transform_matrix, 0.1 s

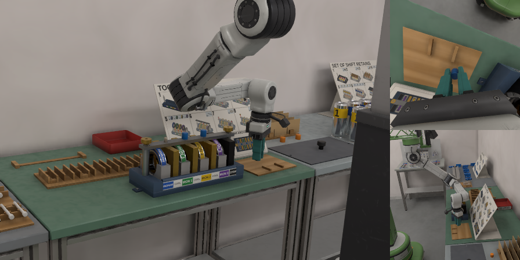R 658 -328 47, 1 0 -100, -50 86 -1, 18. Base. Camera -594 866 584, 78 -57 -26, -58 -81 5
matrix: -0.865 -0.502 0.007 0.658 -0.502 0.865 -0.002 -0.328 -0.005 -0.005 -1.000 0.047; gripper: 0.018
base: 0.000 0.000 0.000

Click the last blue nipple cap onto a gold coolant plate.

matrix: -0.866 -0.501 0.004 0.659 -0.501 0.866 0.000 -0.328 -0.004 -0.002 -1.000 0.100; gripper: 0.000
